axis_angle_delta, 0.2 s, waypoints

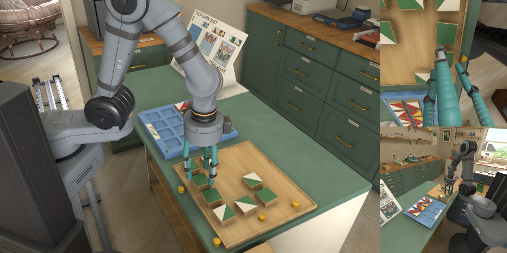R 189 -372 51, 1 0 -100, -100 -2 -1, 60. Base. Camera -411 -568 671, 76 29 -58, 36 -93 0

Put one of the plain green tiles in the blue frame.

position: 0.2 0.2 -0.4; rotation: -0.66 0.69 0.30 0.1; gripper: 5.9
base: 0.0 0.0 0.0
